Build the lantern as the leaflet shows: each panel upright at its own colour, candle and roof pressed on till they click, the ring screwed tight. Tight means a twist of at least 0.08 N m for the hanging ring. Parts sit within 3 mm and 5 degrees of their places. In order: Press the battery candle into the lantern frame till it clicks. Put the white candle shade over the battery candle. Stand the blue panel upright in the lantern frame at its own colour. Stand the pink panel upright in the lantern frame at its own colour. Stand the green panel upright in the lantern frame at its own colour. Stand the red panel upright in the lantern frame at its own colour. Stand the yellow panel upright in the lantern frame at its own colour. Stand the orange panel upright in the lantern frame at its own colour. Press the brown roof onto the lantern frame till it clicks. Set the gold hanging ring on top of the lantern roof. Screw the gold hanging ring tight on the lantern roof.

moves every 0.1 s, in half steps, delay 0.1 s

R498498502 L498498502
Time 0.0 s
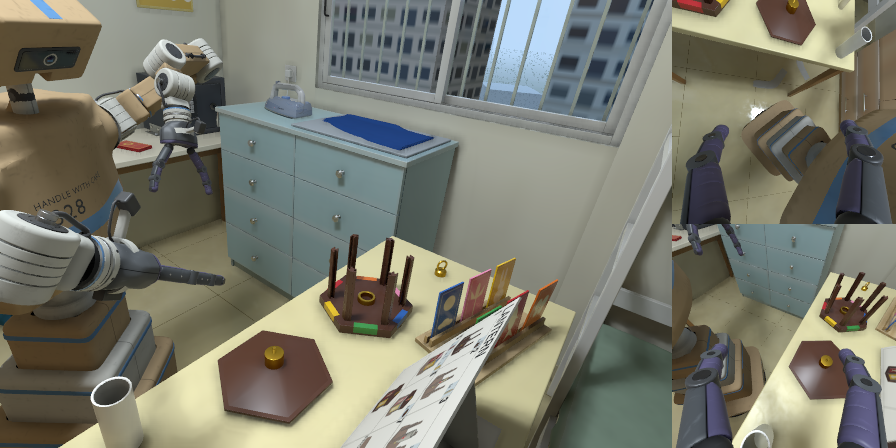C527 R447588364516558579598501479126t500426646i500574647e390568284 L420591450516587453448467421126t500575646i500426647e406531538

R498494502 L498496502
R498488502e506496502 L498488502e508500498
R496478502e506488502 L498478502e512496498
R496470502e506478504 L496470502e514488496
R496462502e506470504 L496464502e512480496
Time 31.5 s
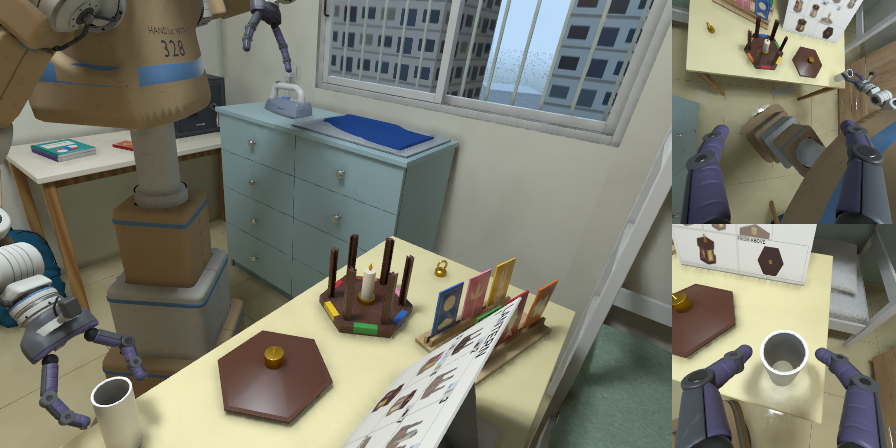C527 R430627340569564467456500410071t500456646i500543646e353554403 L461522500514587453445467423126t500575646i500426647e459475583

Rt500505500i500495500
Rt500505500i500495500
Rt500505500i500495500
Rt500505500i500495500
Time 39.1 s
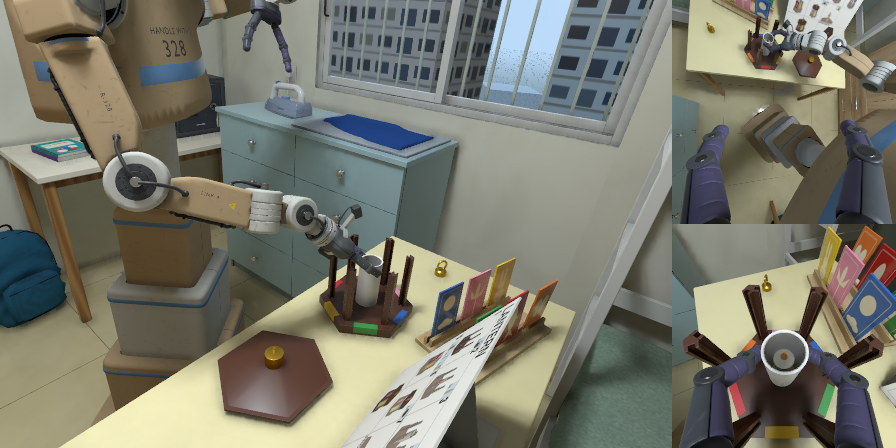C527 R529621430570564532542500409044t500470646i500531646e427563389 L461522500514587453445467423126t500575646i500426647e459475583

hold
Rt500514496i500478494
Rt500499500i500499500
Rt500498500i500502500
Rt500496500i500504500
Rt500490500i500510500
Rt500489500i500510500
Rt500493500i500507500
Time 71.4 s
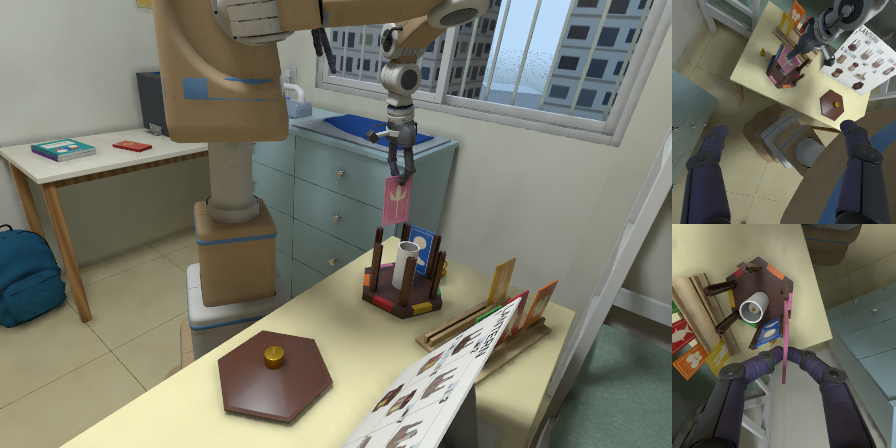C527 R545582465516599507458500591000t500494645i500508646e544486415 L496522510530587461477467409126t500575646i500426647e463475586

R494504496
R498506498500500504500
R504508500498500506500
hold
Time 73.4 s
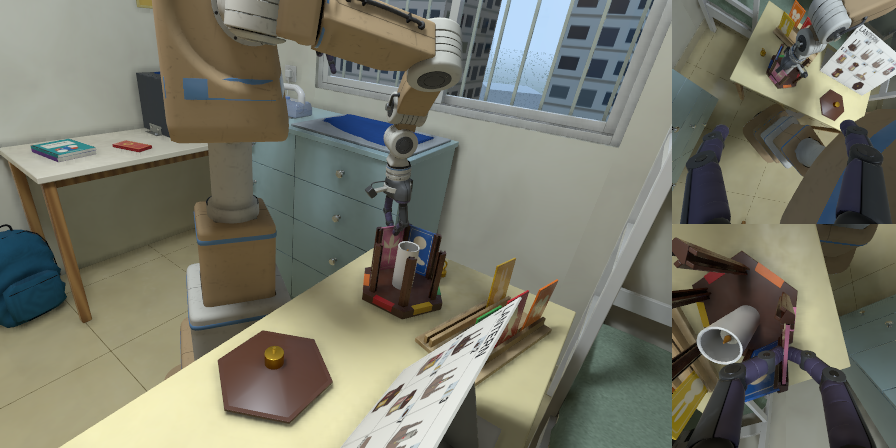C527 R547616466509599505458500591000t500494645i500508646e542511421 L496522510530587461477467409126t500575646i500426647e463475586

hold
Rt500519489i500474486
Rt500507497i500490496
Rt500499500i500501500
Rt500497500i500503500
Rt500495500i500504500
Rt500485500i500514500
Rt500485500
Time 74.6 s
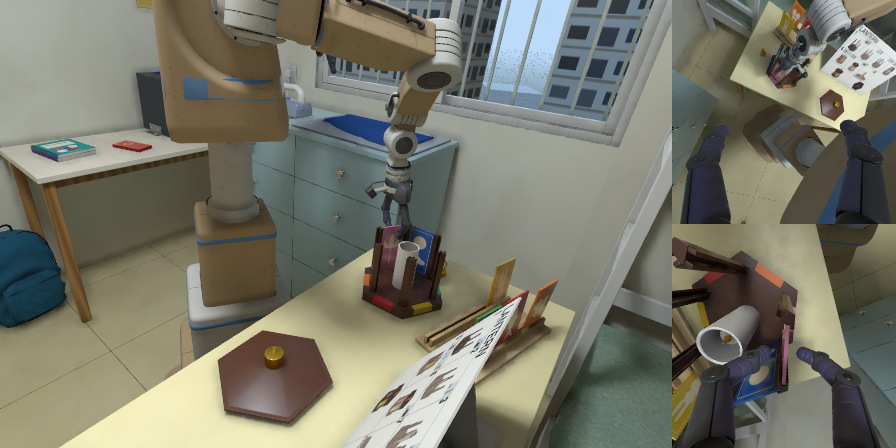C527 R547617466509599505458500591030t500477645i500523647e542511421 L496522510530587461477467409126t500575646i500426647e463475586

R498478498
R498458498
R500428498e510448490
R502408494502500502500e512434480
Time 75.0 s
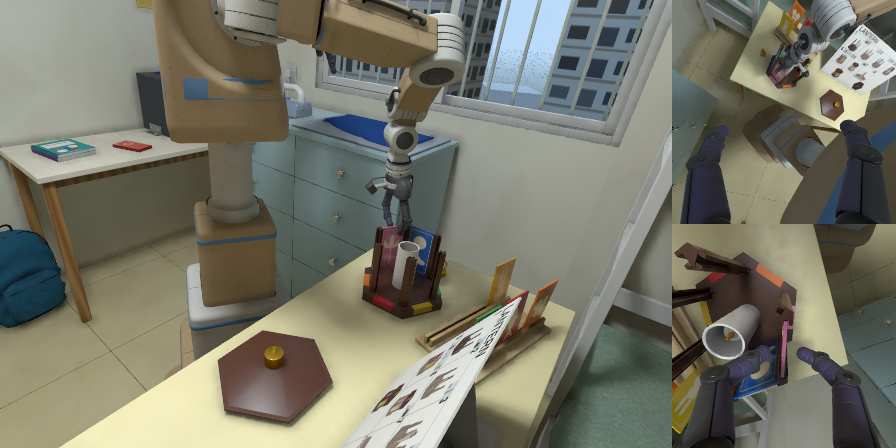C527 R547613466509599505458499591030t500476646i500523647e543508420 L496522510530587461477467409126t500575646i500426647e463475586

R510414480510496510500e517438444
R522432464520490516500
R539456440526488514500
R553468419526490508500
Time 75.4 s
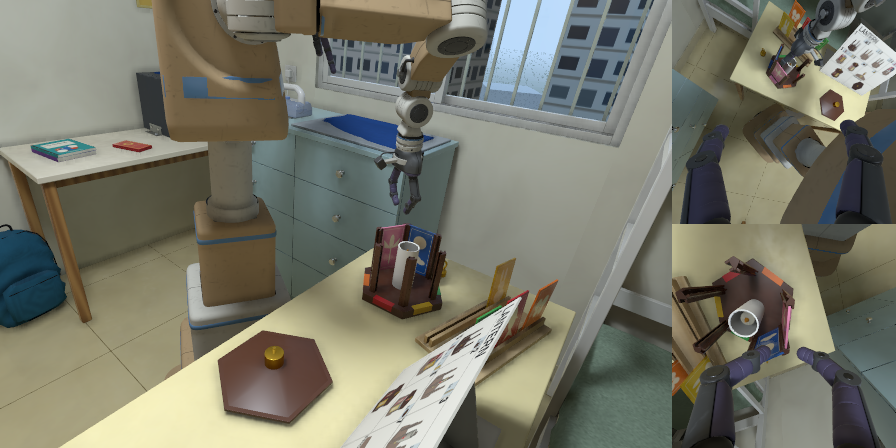C527 R549596463504599512455491589030t500476646i500523647e546496408 L495522510530587461477467409126t500575646i500426647e463475586

R559484403524492502500
R555500401518494496500
R551514399510496490500
R547520396506498488500
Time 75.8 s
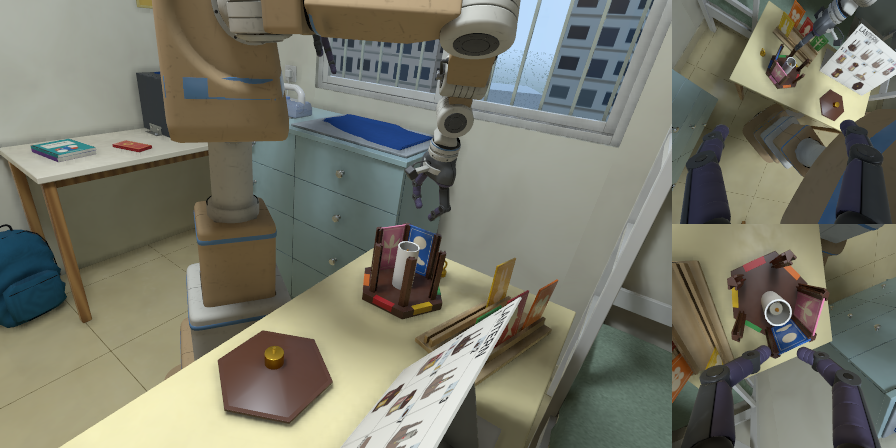C527 R561593445500596528450475583030t500476646i500523647e545495381 L496522509530587461477467409126t500575646i500426647e463475586

R539522398504498486500
R535526396500498486500
R533526396498498484500e467524440
R529526396496496484500e465528444
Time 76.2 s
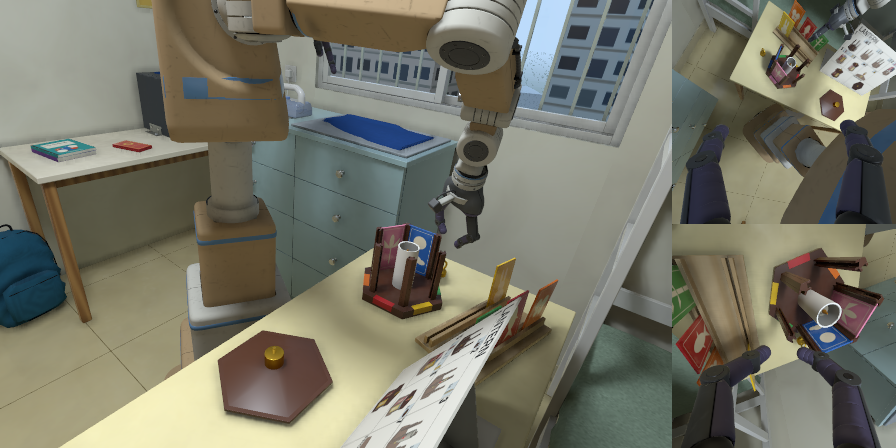C527 R570598423508595532447477581030t500476646i500523647e538498364 L496522509530587461477467409126t500575646i500426647e463475586

R525526392492496484500e466520452
R523522394492496484500
R519520398490498484500
R515518404490498484500
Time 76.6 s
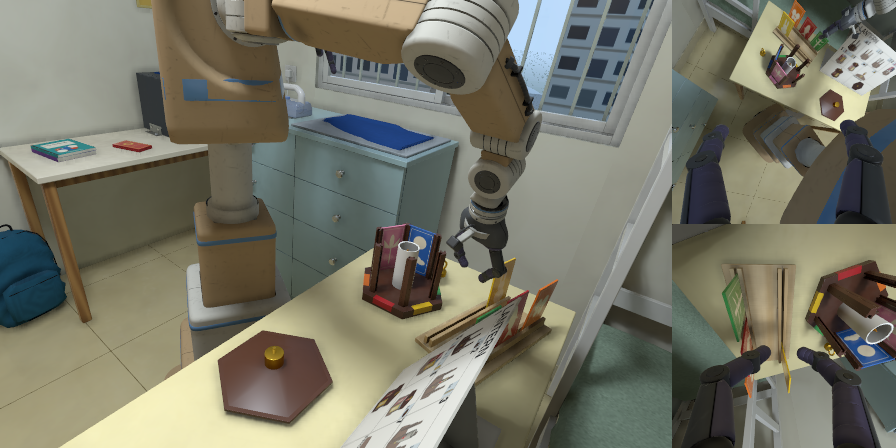C527 R577604401517594528442486580030t500476646i500523647e531502353 L496522509530587461477467408126t500575646i500426647e463475586

R511512426492498488500
R506504454494498492500
R502500480
hold
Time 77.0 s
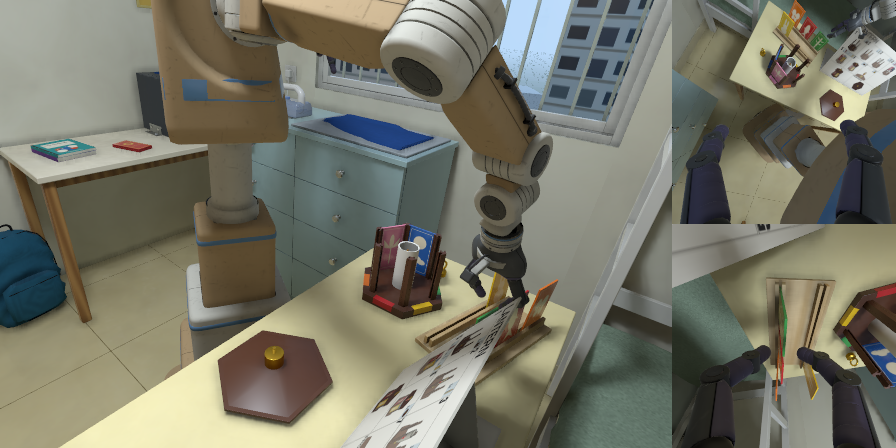C527 R580607385525594524440495580030t500476646i500523647e526504348 L496522509530587461477467408126t500575646i500426647e463475586

R498496502
hold
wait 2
R496496504
R496496506
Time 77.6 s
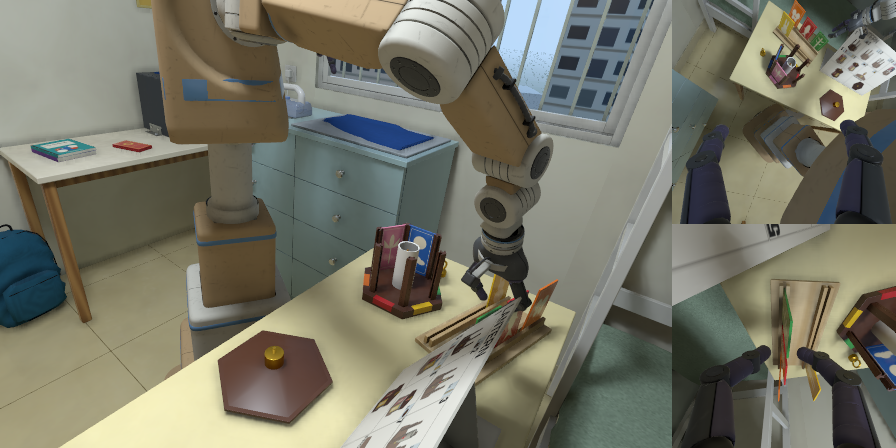C527 R580607384525594523440496580030t500476646i500523647e526504348 L496522509530587461477467408126t500575646i500426647e463475586

hold
hold
hold
R504510506t500497501i500503500
R508524512
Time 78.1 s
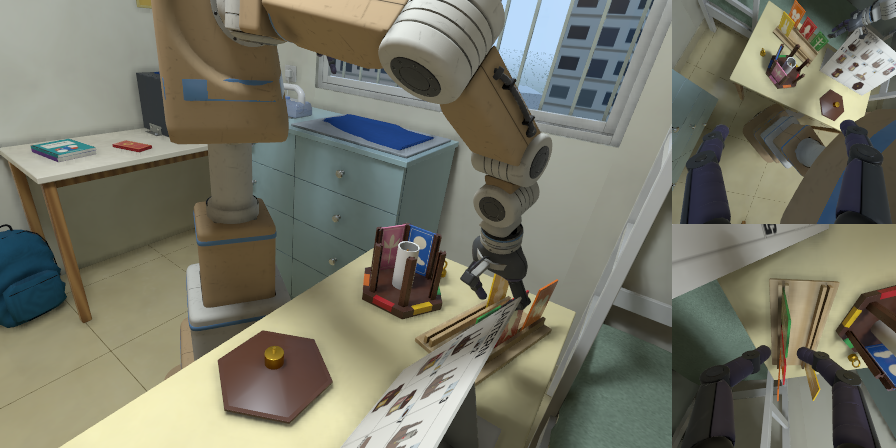C527 R580607385525594523440496580030t500476646i500523647e526504348 L496522509530587461477467408126t500575646i500426647e463475586

R510532512i500503500
R506532508t500499500
R502528504
R498524502
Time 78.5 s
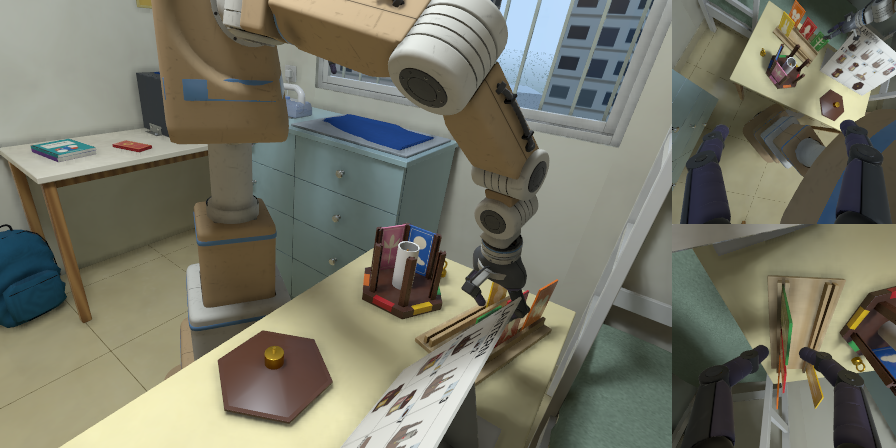C527 R583614387525594523440496580036t500474646i500526647e529507352 L496522509530587461477467408126t500575646i500426647e463475586

R498516502
R498508502
hold
hold
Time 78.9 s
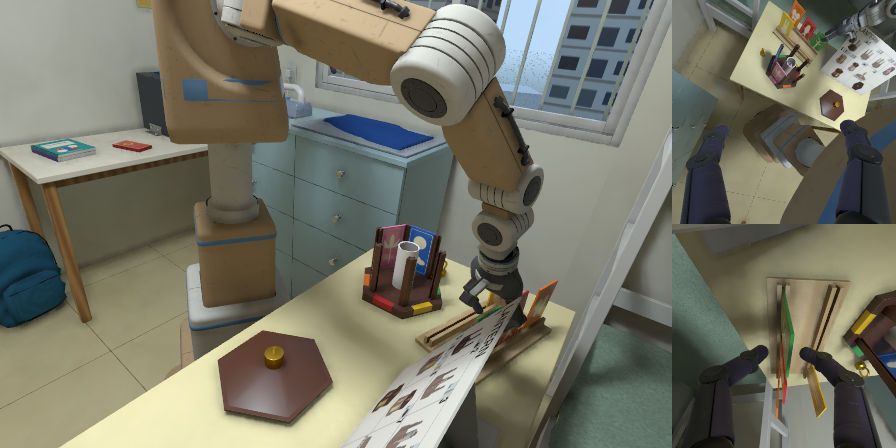C527 R583618387525594523440496580036t500473646i500526647e531510354 L496522509530587461477467408126t500575646i500426647e463475586

hold
Rt500506500i500495500
hold
Rt500506500i500495500
Rt500506500i500495500
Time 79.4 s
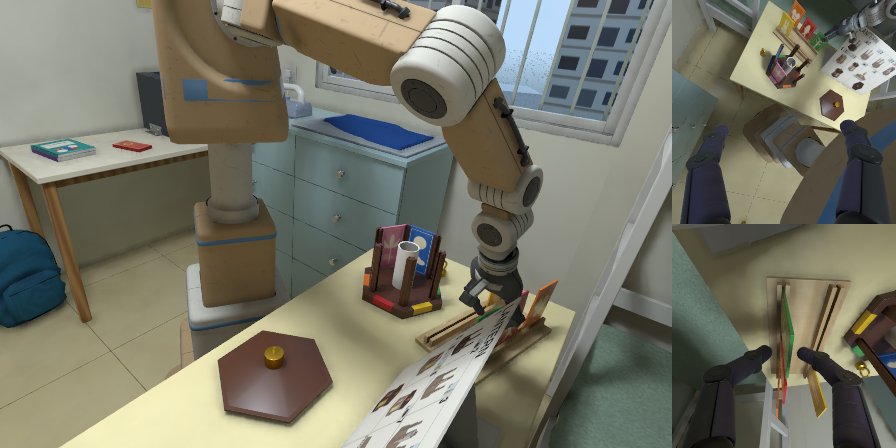C527 R583618387525594523440496580027t500479646i500522647e531510354 L496522509530587461477467408126t500575646i500426647e463475586

Rt500506500i500495500
Rt500506500i500495500
Rt500506500i500495500
Rt500505500i500495500
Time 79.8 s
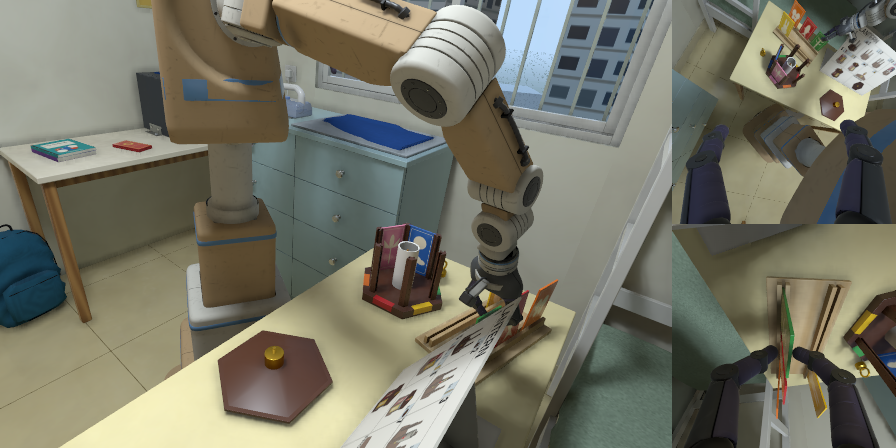C527 R583618387525594523440496580015t500486646i500517647e531510354 L496522509530587461477467408126t500575646i500426647e463475586

Rt500506500i500495500
Rt500506500i500495500
Rt500505500i500495500
Ri500495500
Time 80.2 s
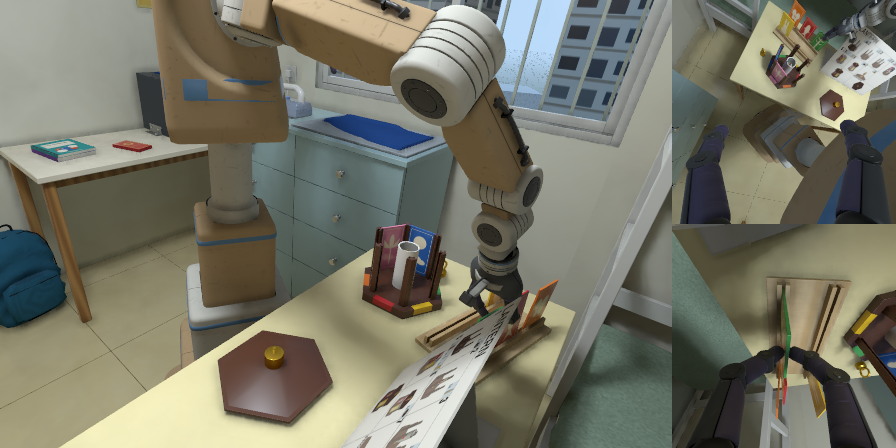C527 R583618387525594523440496580003t500493646i500512647e531510354 L496522509530587461477467408126t500575646i500426647e463475586

R498490502t500505497i500492496
R498474502t500515491i500478488
R498450502t500524485i500467478
R496426500t500525484i500465476
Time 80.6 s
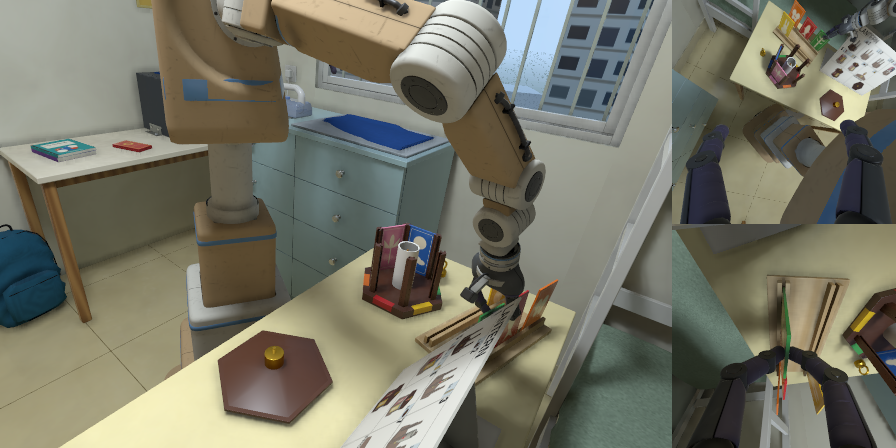C527 R583615387525594523440496580000t500495645i500509646e530509354 L496522509530587461477467408126t500575646i500426647e463475586

R496408502t500524485i500465477
R496402502
R496400502500498502500
R498402504
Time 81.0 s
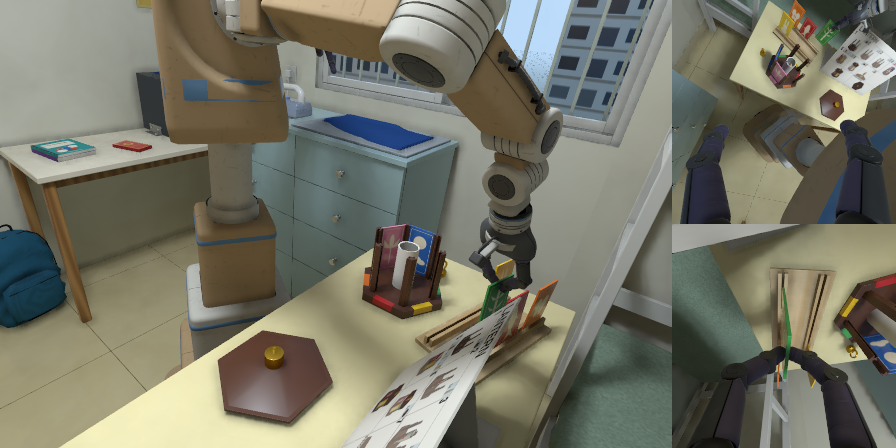C527 R583597387526594523440497580000t500495645i500509646e525501347 L496522509530587461477467408126t500575646i500426647e463475586

R496404516500494502500
R492416536500486500500
R489426558500476500500
R487434582500468502500
